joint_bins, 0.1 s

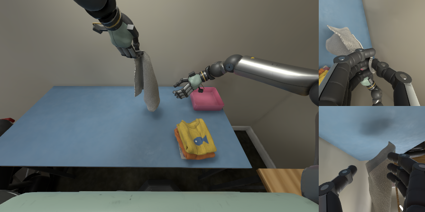R joints 99 46 -107 84 -34 45 -29, 627 -104 186, 1 82 -58, -100 1 0, 59, tips 0 -39 145, 23 38 146, 0 38 146, -23 37 146. L joints 138 36 -102 109 -70 9 -32, 593 95 423, 61 -21 -77, 72 -27 64, 0, tips 0 6 143, 23 -3 144, 0 -12 147, -23 -5 145. Torso joints 657. Base. Head 0 49. Camera 133 0 601, 66 0 -75, 0 -100 0

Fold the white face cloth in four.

127 131 130 133 129 122 132 121 128 128 128 128 128 128 128 128 128 128 128 128 129 126 128 128 125 127 134 0 128 128 128 128 128 128 128 128 128 128 128 128 128 128 128 128 128 128
